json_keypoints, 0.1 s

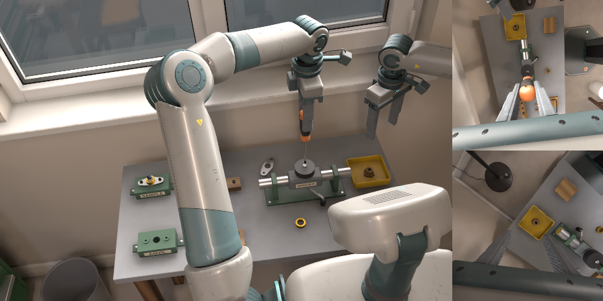R 641 -217 183, 0 0 -100, -50 87 0, 78. L 584 14 309, 0 0 -100, -100 -2 0, 31. Base. Camera -235 191 1151, 67 3 -74, -8 -99 -11
{"right": {"points": [641.8, -216.8, 303.2, 665.7, -259.0, 183.1, 617.1, -174.5, 183.3]}, "left": {"points": [584.6, 13.2, 429.0, 558.9, 13.0, 309.0, 609.8, 14.3, 309.0]}, "base": [0.0, 0.0, 0.000]}

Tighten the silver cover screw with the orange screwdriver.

{"right": {"points": [641.8, -217.0, 303.0, 665.7, -259.3, 182.9, 617.0, -174.8, 183.1]}, "left": {"points": [584.0, 15.3, 429.6, 563.6, 11.5, 309.6, 604.7, 18.5, 309.6]}, "base": [0.1, 0.0, 0.000]}
